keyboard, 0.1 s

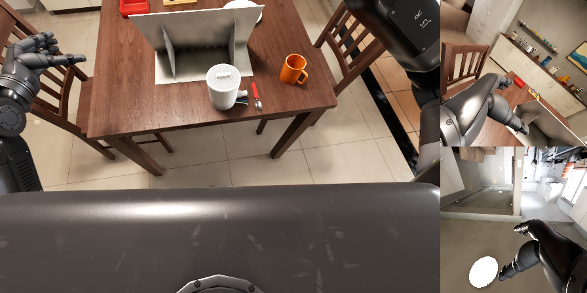R -8 4 356, -36 -78 51, -91 18 -37, 96, tips 15 -12 123, 21 106 124, 4 106 125, -13 107 122, -28 104 102. L -364 329 377, 57 31 77, 81 -2 -59, 96, tips 15 12 123, 21 -106 124, 4 -106 125, -13 -107 122, -28 -104 102. Base. Camera 656, 0 93 37, 100 0 0

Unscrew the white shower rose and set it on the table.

R> d4 f12 w21 k11 q2 j7
